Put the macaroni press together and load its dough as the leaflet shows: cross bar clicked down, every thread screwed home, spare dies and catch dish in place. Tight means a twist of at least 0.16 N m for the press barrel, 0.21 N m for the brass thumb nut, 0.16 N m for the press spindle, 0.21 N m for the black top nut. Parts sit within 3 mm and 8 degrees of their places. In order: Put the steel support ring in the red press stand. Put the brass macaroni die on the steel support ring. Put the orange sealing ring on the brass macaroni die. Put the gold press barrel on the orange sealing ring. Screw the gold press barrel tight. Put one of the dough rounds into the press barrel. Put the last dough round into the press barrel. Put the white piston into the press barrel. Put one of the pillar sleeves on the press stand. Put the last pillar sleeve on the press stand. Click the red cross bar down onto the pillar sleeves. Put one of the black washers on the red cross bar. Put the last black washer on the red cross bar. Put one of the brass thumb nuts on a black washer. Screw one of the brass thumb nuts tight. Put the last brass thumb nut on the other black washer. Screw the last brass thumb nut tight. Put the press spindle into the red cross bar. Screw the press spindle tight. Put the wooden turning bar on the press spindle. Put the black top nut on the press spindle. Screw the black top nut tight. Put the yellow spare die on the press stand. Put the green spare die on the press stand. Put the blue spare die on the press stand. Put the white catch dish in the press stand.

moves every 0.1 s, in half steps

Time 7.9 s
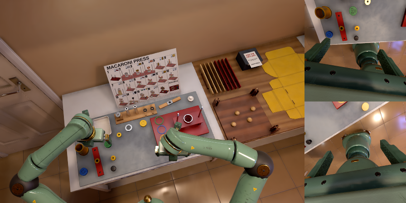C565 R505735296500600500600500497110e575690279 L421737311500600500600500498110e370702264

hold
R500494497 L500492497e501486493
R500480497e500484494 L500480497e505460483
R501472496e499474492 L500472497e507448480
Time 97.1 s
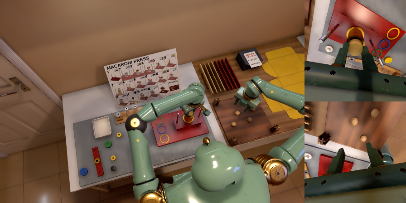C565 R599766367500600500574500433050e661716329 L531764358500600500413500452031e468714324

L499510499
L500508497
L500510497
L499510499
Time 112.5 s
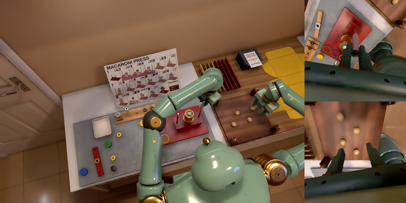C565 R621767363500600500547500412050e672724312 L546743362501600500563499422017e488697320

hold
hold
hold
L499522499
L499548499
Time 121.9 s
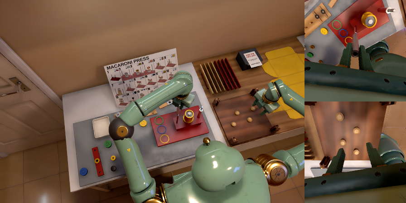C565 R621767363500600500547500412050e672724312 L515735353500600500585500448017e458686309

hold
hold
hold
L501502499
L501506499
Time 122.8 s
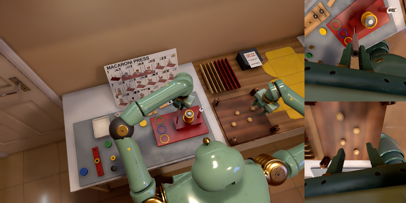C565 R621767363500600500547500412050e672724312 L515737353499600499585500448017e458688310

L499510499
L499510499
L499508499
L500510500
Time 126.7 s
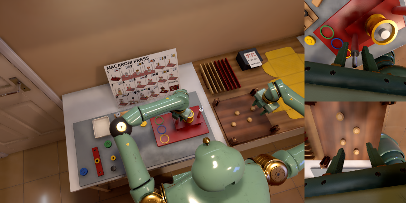C565 R621767363500600500547500412050e672724312 L515771353500600500586500448032e453707317

L499500499
L499486499
L500460500
L494444495500498500515
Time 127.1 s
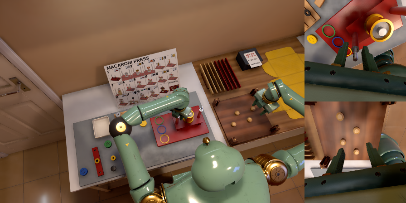C565 R621767363500600500547500412050e672724312 L515765353500600500586500448045e454704316

L485442481500494500500
L467452465500490500500
L444468448499488501500
L430486438499486501500
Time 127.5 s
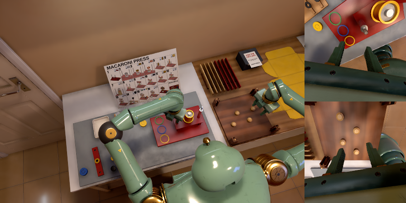C565 R621767363500600500547500412050e672724312 L506756344500600501589500455047e446696309

L422502434499482499500
L417512434497480500500
L414518437499480501500
L413522442499480501500
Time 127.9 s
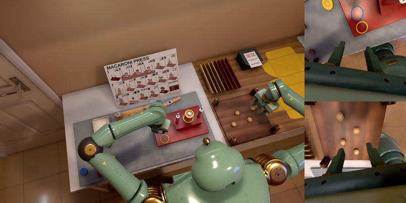C565 R621767363500600500547500412050e672724312 L487759330500600501595500469047e429697294

L413524444497480500500
L410528447499478501500
L411530450499478501500
L411532453499478501500
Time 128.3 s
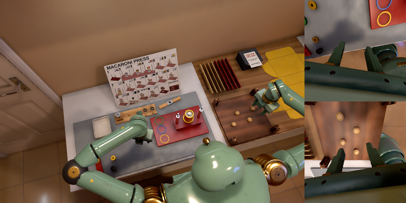C565 R621767363500600500547500412050e672724312 L468765319500600501599500485047e415704275

L408534456499478501500
L407534457499478501500
L407534460499476501500
L406536465499476501500
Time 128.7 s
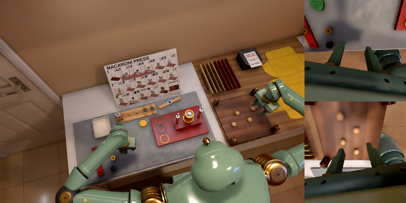C565 R621767363500600500547500412050e672724312 L447773311501600501600499503047e407716253

L405538469499478501500
L405540472499480501500
L403542473499480501500
L404542476499480501500
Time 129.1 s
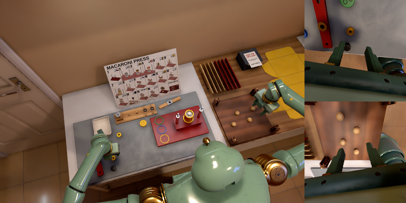C565 R621767363500600500547500412050e672724312 L426782305501600500598499519047e407726237

L404542479499482501500
L407544484500482503500
L413546487500484503500
L429544490499488501500
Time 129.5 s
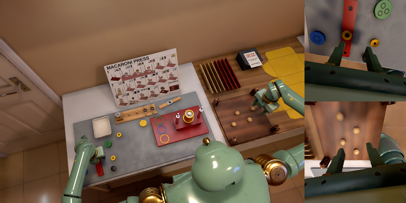C565 R621767363500600500547500412050e672724312 L407791302501600500595499531047e408730231

L451540494500492503500
L474528499500496503500
L490512499
hold
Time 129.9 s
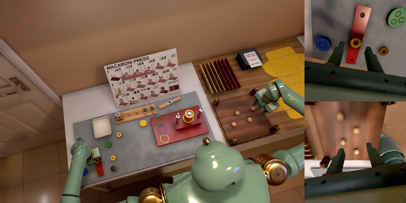C565 R621767363500600500547500412050e672724312 L402796301500600499594500533047e408730231

L499500499
hold
L501508499
L503522500500498500500
L501532501
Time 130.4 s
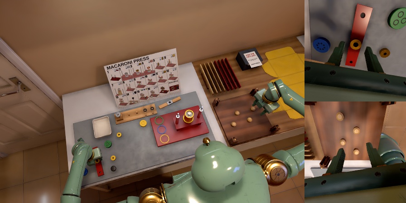C565 R621767363500600500547500412050e672724312 L403799301500600499594500534047e408730232

L501538501501498501500
L503534500
L501526499
L499516499500500500500
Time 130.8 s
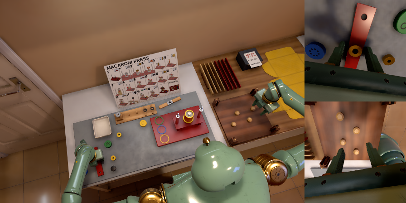C565 R621767363500600500547500412050e672724312 L403806302500600500594500535047e407730233

hold
hold
L501498499500500500473
hold
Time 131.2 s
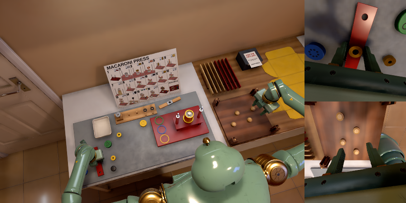C565 R621767363500600500547500412050e672724312 L403807301500600499594500535031e407730233

hold
hold
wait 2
L506474502500502500500
L515450508500506500500
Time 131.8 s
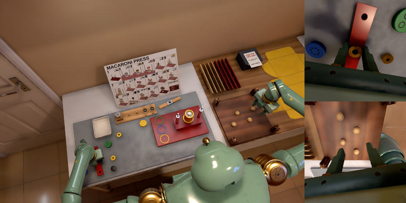C565 R621767363500600500547500412050e672724312 L404803302500600499594501533032e407730233

L539436516500514500500
L562432526500522500500
L576434532500526500500
L583440536499528499500
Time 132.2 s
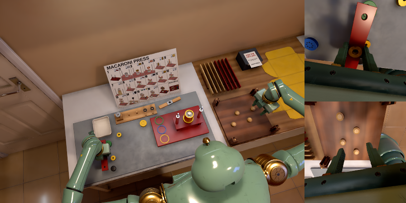C565 R621767363500600500547500412050e672724312 L417789308499600500598501517032e407728236

L586442539499530499500
L589444539500532500500e494464564
L589448539500534500500
L589448539501536499500
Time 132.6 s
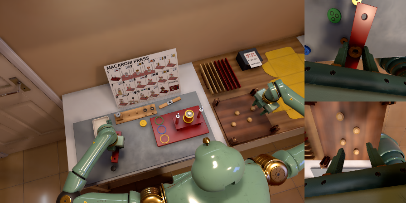C565 R621767363500600500547500412050e672724312 L436778317499600500600501492032e406721250

L590452537500536497500
L589452539500536500500
L589454539500536500500
L590454537500536497500e533450580
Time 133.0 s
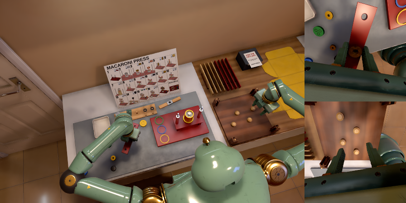C565 R621767363500600500547500412050e672724312 L456768325499600500594501465032e410712268

L590456537500536497500e537456578
L589458539501536499500e541464577
L589460539501538499500e550464576
L590460537500538500500
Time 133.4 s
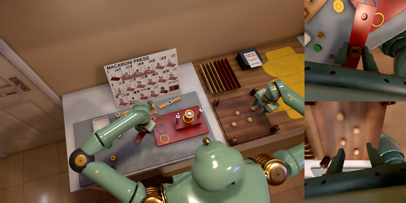C565 R621767363500600500547500412050e672724312 L475759334499600500580500440032e420703285

L592460538500536500500
L593460540501536499500
L595462541501536499500
L595466541501534499500
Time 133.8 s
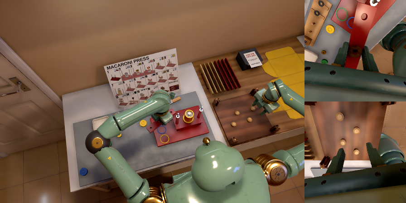C565 R621767363500600500547500412050e672724312 L496750343499600499561500421032e435696300

L597468541501532499500
L599472542501532499500
L599478542501530499500
L596488542501528499500
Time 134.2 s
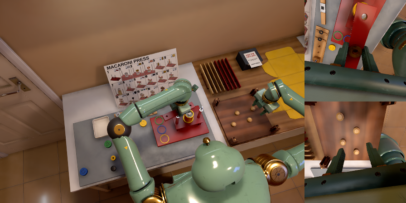C565 R621767363500600500547500412050e672724312 L517745352499600499541499409032e455694312

L587506537501526499500
L571524531501520499500
L542536519503514500500
L517540507503508500500
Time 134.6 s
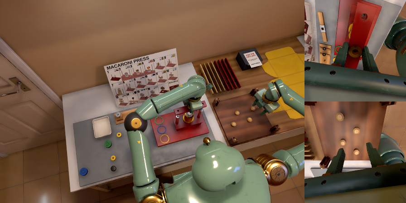C565 R621767363500600500547500412050e672724312 L530751358499600500528500404032e469699319

L504524501501504499500
L501506499
hold
hold
hold
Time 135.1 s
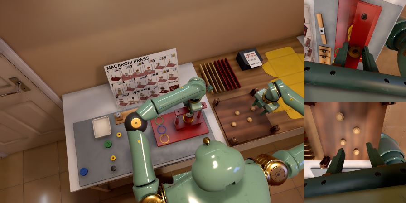C565 R621767363500600500547500412050e672724312 L530753358500600500527500404032e469702320

L500502497
L501506496
L500508497
L500508497
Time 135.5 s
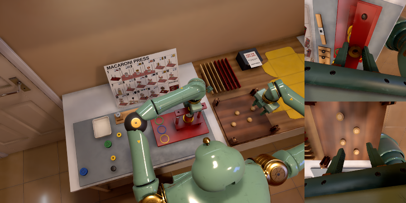C565 R621767363500600500547500412050e672724312 L530755358500600500527500404032e469702321

L500508497
L501508499
L500508500
L499510499
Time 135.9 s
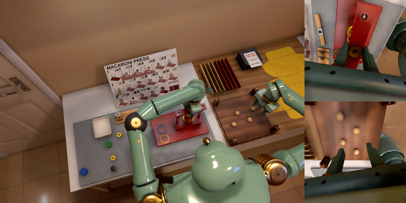C565 R621767363500600500547500412050e672724312 L531757358500600500527500404032e469704321

L499510499
L501508499
L501508499
L499508499
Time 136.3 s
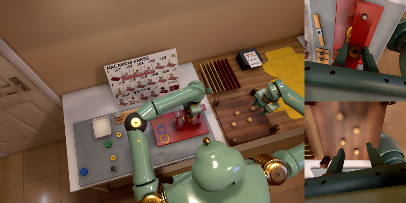C565 R621767363500600500547500412050e672724312 L531760357500600500527500404032e469705322

L499508499
L500506500
L501502499
hold
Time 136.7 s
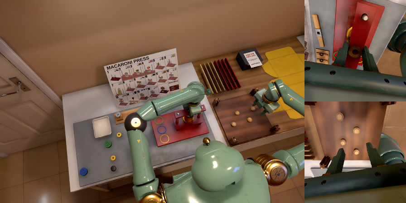C565 R621767363500600500547500412050e672724312 L530762358500600500527500404032e468706322

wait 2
L499500499
L500506497
L500508497
L500508497
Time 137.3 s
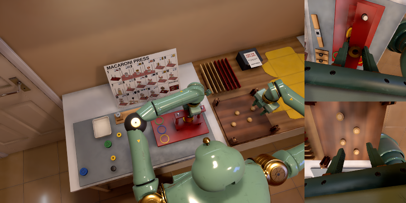C565 R621767363500600500547500412050e672724312 L530763357500600500527500404032e468707322

hold
hold
L499498499499498499500
hold
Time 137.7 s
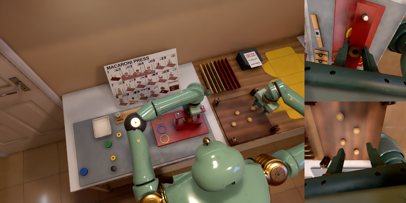C565 R621767363500600500547500412050e672724312 L530764357500600500528500404032e468708322

L500498497500500500500
L500502497
L500508497
L500512497
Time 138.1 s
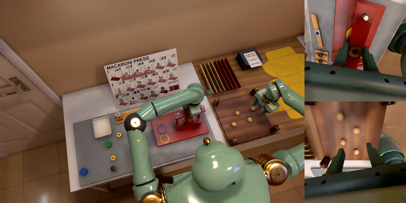C565 R621767363500600500547500412050e672724312 L530764357500600500528500404032e468708322

L500516497499500499500
L499520499
L499524499
hold
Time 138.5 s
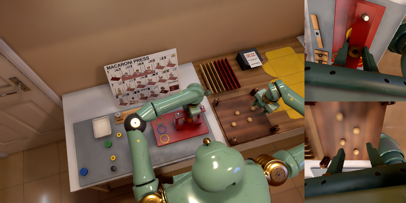C565 R621767362500600500547500412050e672724312 L530764357501600500528500404032e468708322

L500520497
L500514497
L500506497
L500498497
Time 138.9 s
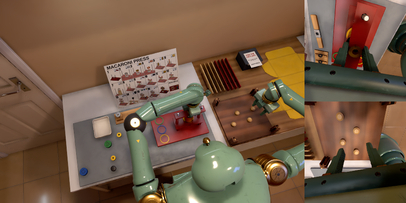C565 R621767363500600500547500412050e672724312 L530764357501600500528500404032e467708322

L500492497
hold
hold
hold
L500498497500500500500
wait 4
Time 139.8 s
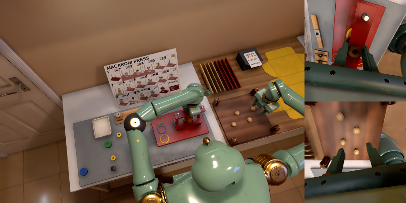C565 R621767363500600500547500412050e672724312 L530764357501600500528500404032e467708322

hold
hold
hold
L500498497500500500514
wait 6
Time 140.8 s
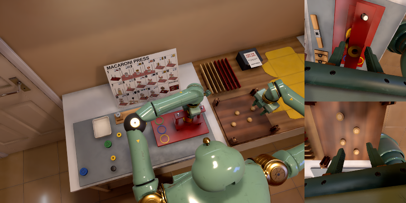C565 R621767363500600500547500412050e672724312 L530764357501600500528500404046e467708322

L499484501
L497460500499496501491
L486444504499492501500
L470444513500488500500
